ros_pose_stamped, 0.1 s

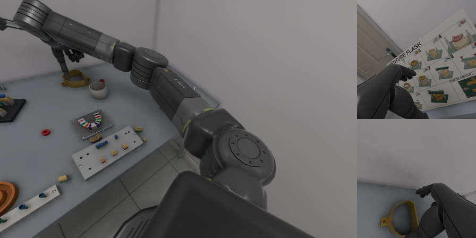R 740 -324 831, 0 0 -100, 69 -73 0, 96, tips 15 -12 123, 24 106 124, 6 106 125, -10 40 66, -21 39 59. L 398 363 969, 34 0 -94, -94 0 -34, 96, tips 15 12 123, 21 -106 124, 4 -106 125, -13 -107 122, -28 -104 102. Base. Head -60 43. Camera 154 -71 1202, 19 -63 -75, -84 -50 21
right_pose: {position: {x: 0.7402, y: -0.3243, z: 0.8314}, orientation: {x: 0.929, y: 0.370, z: -0.001, w: 0.001}}
right_gripper: {position: 0.0960}
right_thumb: {thumb_x: 0.0151, thumb_y: -0.0117, thumb_z: 0.1227}
right_index: {index_x: 0.0238, index_y: 0.1056, index_z: 0.1244}
right_middle: {middle_x: 0.0064, middle_y: 0.1059, middle_z: 0.1255}
right_ring: {ring_x: -0.0101, ring_y: 0.0403, ring_z: 0.0659}
right_little: {little_x: -0.0210, little_y: 0.0393, little_z: 0.0592}
left_pose: {position: {x: 0.3983, y: 0.3627, z: 0.9691}, orientation: {x: -0.697, y: 0.695, z: -0.123, w: 0.123}}
left_gripper: {position: 0.0960}
left_thumb: {thumb_x: 0.0150, thumb_y: 0.0120, thumb_z: 0.1231}
left_index: {index_x: 0.0211, index_y: -0.1056, index_z: 0.1242}
left_middle: {middle_x: 0.0040, middle_y: -0.1062, middle_z: 0.1253}
left_ring: {ring_x: -0.0126, ring_y: -0.1069, ring_z: 0.1215}
left_little: {little_x: -0.0281, little_y: -0.1044, little_z: 0.1022}
base: {forward: 0.0000, left: 0.0000, turn_left: 0.000}
head: {pan: -1.043, tilt: 0.749}

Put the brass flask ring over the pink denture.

right_pose: {position: {x: 0.7398, y: -0.3233, z: 0.8253}, orientation: {x: 0.929, y: 0.370, z: -0.001, w: 0.001}}
right_thumb: {thumb_x: 0.0150, thumb_y: -0.0097, thumb_z: 0.1237}
right_index: {index_x: 0.0238, index_y: 0.1036, index_z: 0.1254}
right_middle: {middle_x: 0.0064, middle_y: 0.1039, middle_z: 0.1255}
right_ring: {ring_x: -0.0102, ring_y: 0.0402, ring_z: 0.0654}
right_little: {little_x: -0.0214, little_y: 0.0393, little_z: 0.0586}
left_pose: {position: {x: 0.3984, y: 0.3629, z: 0.9689}, orientation: {x: -0.697, y: 0.695, z: -0.123, w: 0.123}}
base: {forward: 0.0000, left: 0.0002, turn_left: 0.000}
